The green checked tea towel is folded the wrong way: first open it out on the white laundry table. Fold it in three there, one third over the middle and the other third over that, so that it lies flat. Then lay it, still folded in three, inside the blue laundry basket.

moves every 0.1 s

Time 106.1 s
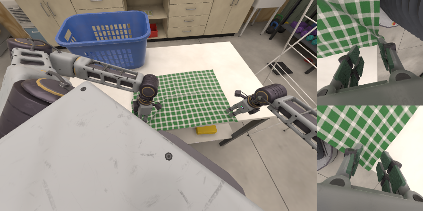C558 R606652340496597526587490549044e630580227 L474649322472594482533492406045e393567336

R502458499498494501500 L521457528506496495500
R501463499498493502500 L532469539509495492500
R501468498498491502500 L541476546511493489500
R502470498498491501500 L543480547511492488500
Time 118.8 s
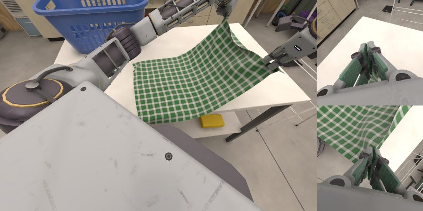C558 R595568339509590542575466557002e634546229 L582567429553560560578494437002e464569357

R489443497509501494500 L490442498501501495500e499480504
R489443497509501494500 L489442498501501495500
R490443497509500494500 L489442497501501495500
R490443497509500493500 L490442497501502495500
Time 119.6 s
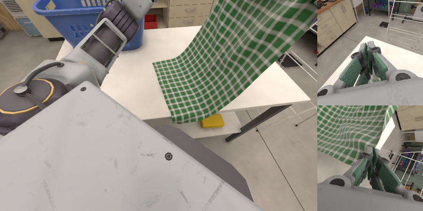C558 R587525337524575561569442544002e630525232 L575524428562550560574487435002e465553359

R492443497510501493500e489474503 L491442497502501495500
R491443497509501493500 L491442497502501496500
R491442497509501493500 L491442497502501495500
R491444497510501494500 L492442497502501495500
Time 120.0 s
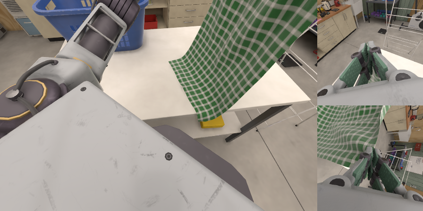C558 R583499336532562571562429534002e625514233 L571497427567544560572483433002e467541358

R492443497510501494500 L491442498502501495500
R493448497509501494500 L492447497502501496500
R494453496508501494500 L493452497502500496500
R494464497507501495500 L495463497
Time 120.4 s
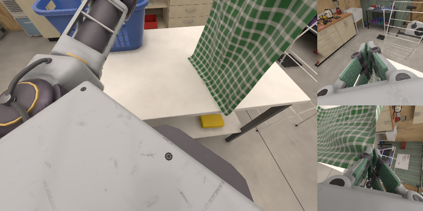C558 R580477335538550578557421524002e619505234 L567476427570539560570481431002e472529355

R496475497505501497500 L497475497501500498500
R499488499 L498487498
hold
hold
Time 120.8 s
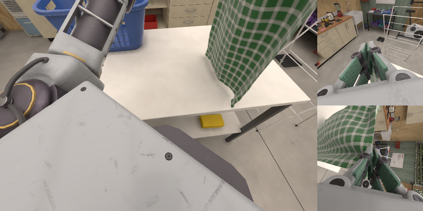C558 R579471335539546579555419520002e617502234 L566469427570537561570480431002e473525354

R500499498 L500499498
hold
hold
R500499496 L500498497
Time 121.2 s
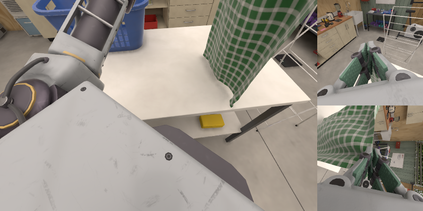C558 R579471335539546579555419520002e617502234 L566469426570537561570480431002e473525354

R500499496
hold
L500498497
hold
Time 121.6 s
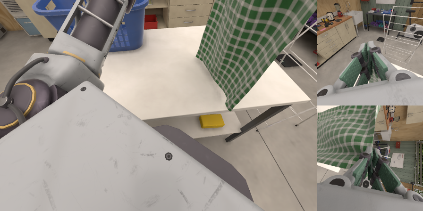C558 R579471335539546579555419520002e617502233 L567469426570537561570480431002e473525354

hold
hold
hold
hold
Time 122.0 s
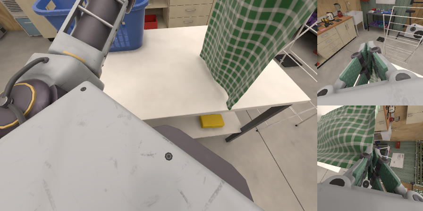C558 R579471335539546579555419520002e617502233 L567469426570537561570480431002e473525354

hold
hold
hold
hold
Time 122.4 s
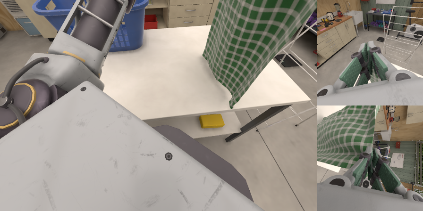C558 R579471335539546579555419520002e617502233 L567469426570537561570480431002e473525354

hold
R500498498
hold
hold
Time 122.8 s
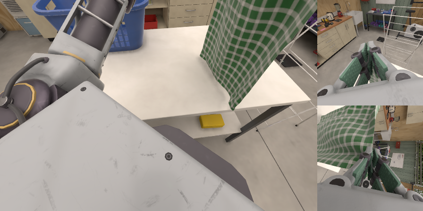C558 R579471335539546579555419520002e617502233 L567469426570537561570480431002e473525354

hold
hold
hold
hold
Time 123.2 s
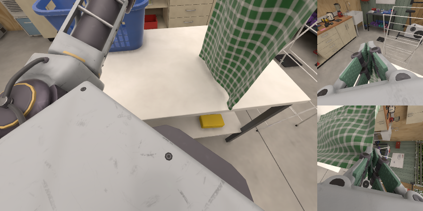C558 R579471335539546579555419520002e617502233 L567469426570537561570480431002e473525354

hold
hold
hold
hold
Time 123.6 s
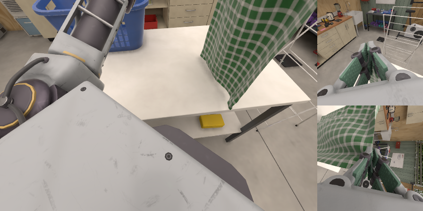C558 R579471335539546579555419520002e617502233 L567469426570537561570480431002e473525354

hold
hold
hold
hold
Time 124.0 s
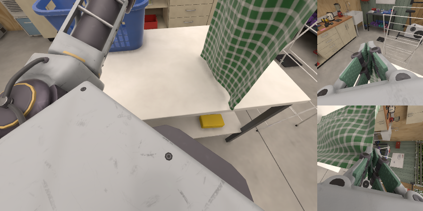C558 R579471335539546579555419520002e617502233 L567469426570537561570480431002e473525354

hold
hold
hold
hold
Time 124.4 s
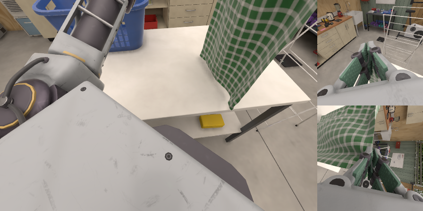C558 R579471335539546579555419520002e617502233 L567469426570537561570480431002e473525354

hold
hold
R498496503 L498496503
R495493509500499500500 L495494507
R489496511499499501500 L489496508
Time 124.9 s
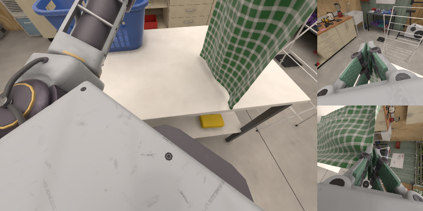C558 R578470337539547579555419520002e615501235 L566469428570537561570480431002e473524353

R483502508499498503500 L484501506500500501500
R478508502498498504500 L479509502499500502500e485508506
R477513497498498505500 L477514497499500502500
R475518495497498505500 L475519495499499503500
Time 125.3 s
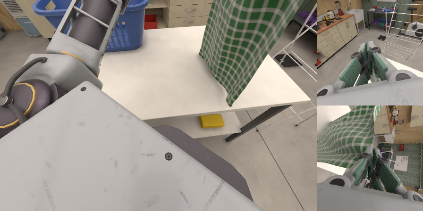C558 R570473339534551579559423524002e613501238 L558472429569539561570481432002e467527356

R474521495496497506500 L474522494499499503500
R472524494495497507500 L472525494498500503500
R470528494495497508500 L470529494498500504500
R469530494495497509500 L469531494498499505500
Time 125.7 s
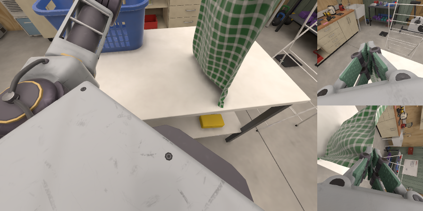C558 R558484337526559577564430531002e612504242 L546483428567543561572483433002e455538359

R469532494495497509500 L468533494498499505500
R469532493494497509500 L468533493498500505500
R468532494494497509500 L468533494498500505500
R468532494494497509500 L467533494497499505500e465518497
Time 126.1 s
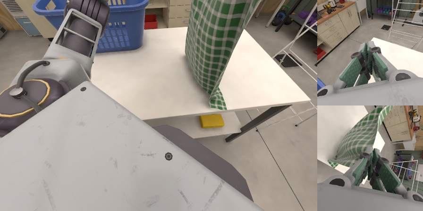C558 R545498335515567572571442539002e611509247 L533497426563548561574486434002e442548360

R467532494494496509500 L467534494497499505500
R469531494495496509500 L467533493498499504500
R469531493495497509500 L468533493498499504500
R468532493495497509500 L468533494498499505500
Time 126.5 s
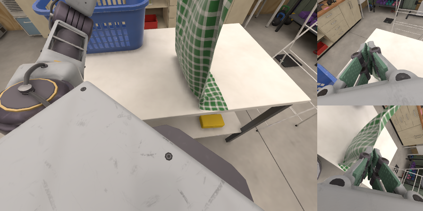C558 R532512333503574567576454547002e610515253 L520512424559553561576489436002e425555356

R468532494494496509500 L468533494498500505500
R469532494494496509500 L468533494497500505500
R469532494494497509500 L467532494497499505500
R468533494493497508500 L468532494498499505500
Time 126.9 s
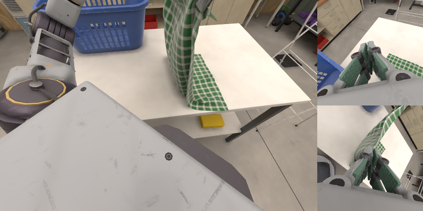C558 R519526331491579561578468554002e608522259 L506526422555559560577492437002e409558349

R468533494492497508500 L468532494498499505500
R468533495492497508500 L467533494497499505500
R469533495492497508500 L467533494497499505500
R469532495492497507500 L468532494497499504500
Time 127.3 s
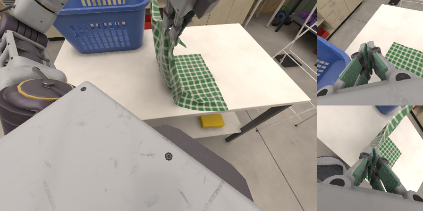C558 R506541330480584550578483560002e604530265 L493541420549564559579495439002e392553336

R469531495492497507500 L469531494497499505500
R470531495493497508500 L469531494498500505500e475464467
R469533494492497508500 L468532494498500505500e479469468
R468533494492497508500 L467533494498499504500
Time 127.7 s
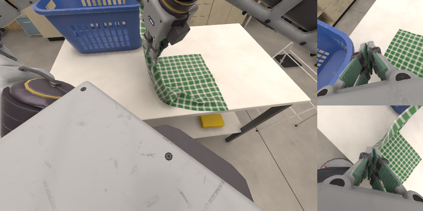C558 R493555328469587539577498564002e599539270 L480555418545569557579499439002e380537321

R468533495492497508500 L466533494497499504500
R469533495493497508500 L467533494497499505500
R471530495493497507500 L469530494498499505500
R477523495494497506500e486525507 L476524495498499504500
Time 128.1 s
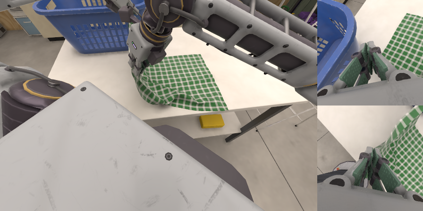C558 R480569327459587528574513566002e593549274 L467569416540574555580501440002e375529310

R483516496496498505500e489521505 L484516496
R492507498e495511502 L492507497499500502500
R498503498e498503501
hold
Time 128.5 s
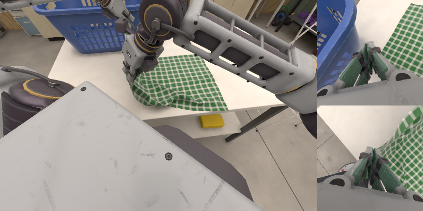C558 R475574326455586524572519567002e591554275 L462574415538575554580502440002e375527308

hold
hold
hold
L500498499
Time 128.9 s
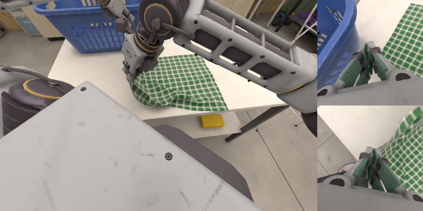C558 R475574326455586524572519567002e591553275 L462574415538575554580502440002e375527308

R501499500 L501498500
hold
hold
R500498498
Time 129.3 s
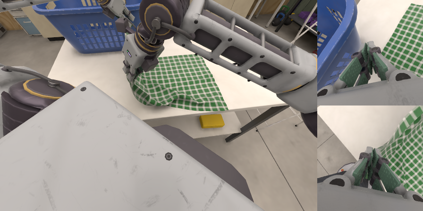C558 R476574327455586524572519567002e591553275 L462574416538576554580502441002e375527308

hold
hold
R500489497 L500489498501500500500
R501480496500500501500 L500479497501500499500
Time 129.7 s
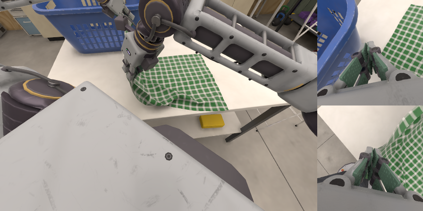C558 R475571326455586524572519567002e591553275 L462571416538575554580503440002e375527308

R501472494501500501500 L500471496502500499500
R501469493502500501500 L500469496502500498500
R501467493502501500500 L501467496502500498500
R501468494502501500500 L501467496501500498500
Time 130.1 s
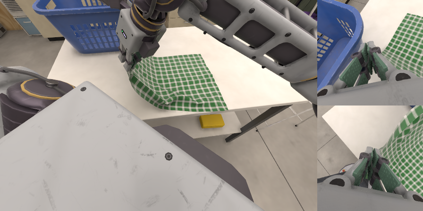C558 R476559324454585527572518567002e591547276 L462559415540573556580502441002e374527306

R501468495502500501500 L500469496501500498500
R501469495502500501500 L500469497502500498500
R501473494 L500472497
R500479495 L501479497501500499500
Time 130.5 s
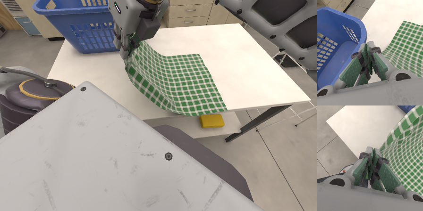C558 R476548322454584529572517567002e590541275 L462548414541571557580501441002e374527306

R500488497 L501488498
R500495498501500501500 L500494498
hold
L500498498
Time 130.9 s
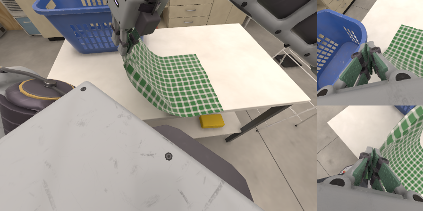C558 R476546322453583529572517567002e590540275 L462546413542571557580501441002e374527306

hold
hold
hold
hold
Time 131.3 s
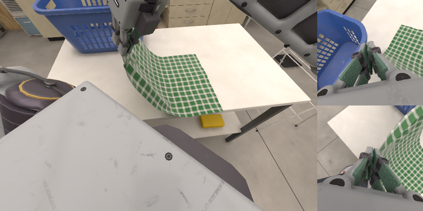C558 R476546322453583529572517567002e590540275 L462546413542571557580501441002e374527306

hold
hold
hold
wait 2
R493507497499500501500 L493507497500500502500
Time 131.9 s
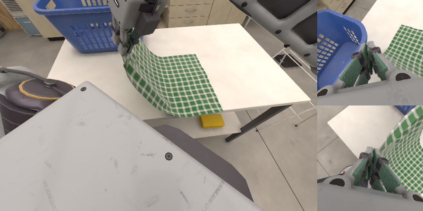C558 R476546322453583529572517567002e590540275 L462546413542571557580501441002e374527306

R486516496 L486516496499499503500
R481522495498499502500 L482521496499499504500
R481523495498499502500 L481521495499499504500
R482524495498499502500 L481523495499499505500
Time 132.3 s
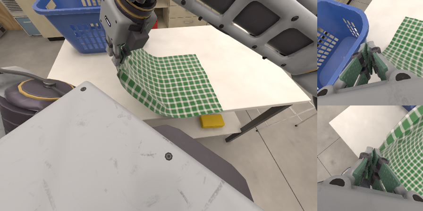C558 R469555321451583527571520567002e587544277 L456555412538573557581504441002e372525301

R482524495498499502500 L482524495498499505500
R482524495 L483525495498499505500
R484525496499500502500e491516504 L484525496498499504500
R485527495498500502500e491518503 L485525496499499503500e500501499
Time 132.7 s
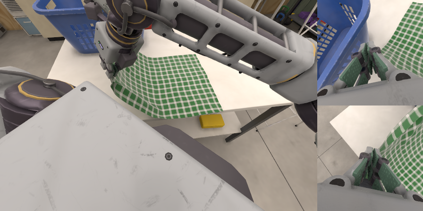C558 R462566320450583524570523567002e583549279 L448566411532577555581507442002e372523297

R485526496498499502500 L486525496499499503500e500495496
R487523496499499502500 L487523496499499503500
R489521496499499502500 L489521496499500503500
R494511497 L494510497
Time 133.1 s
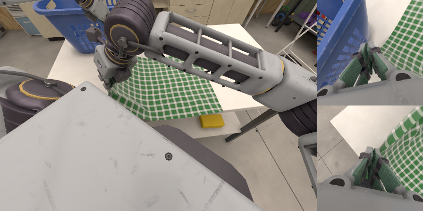C558 R456577319447582522569526567002e581555279 L443576410529579554581510443002e372521295

R498503498 L498503498
hold
L500498498
hold
hold
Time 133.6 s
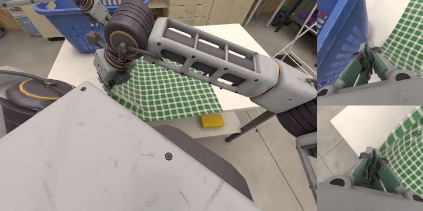C558 R456578319447582522569527568002e581556279 L442578410528579554581510443002e372521294

R507501499499500499500 L508500499
R518505500499500497500 L519504501500500499500
R529508502499500496500 L530508502
R535510503498500495500 L535509502500500498500
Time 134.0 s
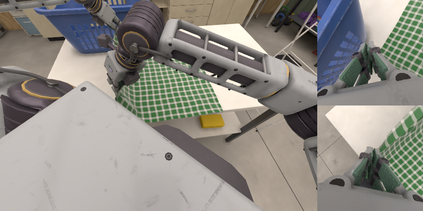C558 R464581320450584521570525567002e585556278 L451581411529579554581509443002e373522299

R536512503497500494500 L537510501500500497500
R536513502497500493500 L537511501501501497500
R536514502498500491500 L537512501501501496500
R537514502497500491500 L538513502501501496500
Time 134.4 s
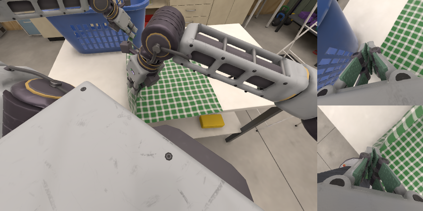C558 R479587322460590518572519566002e593556274 L466586413534577553581505442002e375528310

R536516502497500491500 L536515502501501497500
R534519502498500492500 L534518501501501498500
R530522501499500493500 L530520500501500498500
R526523500499501494500 L528522500
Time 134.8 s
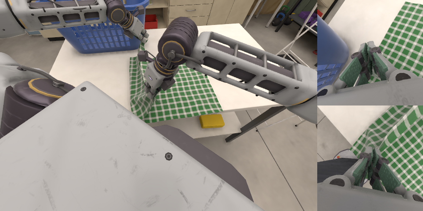C558 R493595323470594515574513566002e599556271 L480595414537576554581503441002e379537320

R524525500499501495500 L525524500
R523525500500500495500 L524524500
R521525500500500495500 L521525500
R518524500500500496500 L519524501
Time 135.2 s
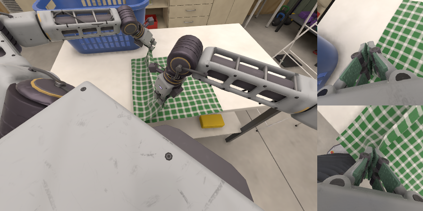C558 R502606324476596515575509565002e604558268 L489606415537576554581503441002e384547328

R515523501500501497500 L515522501
R512521502501501497500 L512520501
R510520502501500497500 L510519502
R510520501 L510519502
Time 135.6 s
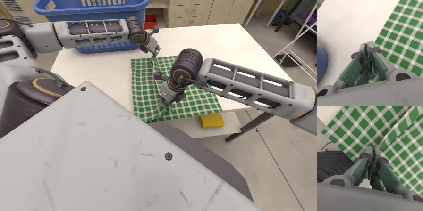C558 R507616325480597516576505565002e605561266 L495615416537576554581503441002e388555333

R509519501500500498500 L509518502
R509518501 L509517501
R506512501501500498500 L506512500
L503505500
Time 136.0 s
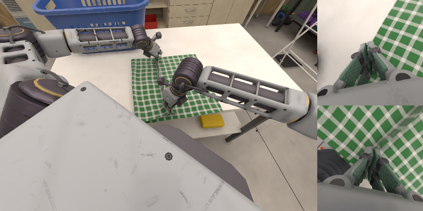C558 R510623326482597516576503565002e606563265 L497622417536576554581503441002e391560335

R500499498
R500498498 L500497498
hold
hold
hold
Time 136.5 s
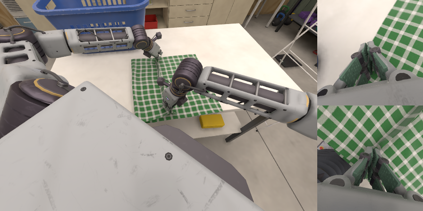C558 R510623326482597516576503565002e606563265 L498622417537576554581503441002e391560335

R503502499 L503501499
R506505499500501501517 L506504500501501500516
R506504499
R503500499501500501529 L502499499501500500528
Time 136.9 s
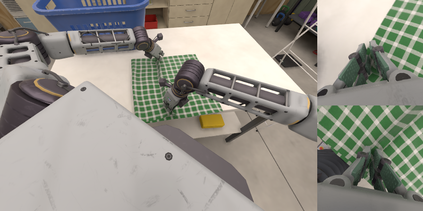C558 R511624326481597516577504564017e608564264 L499624417537576554580503441018e392562336

R501497499 L501496499
R501497498500500500500
hold
hold
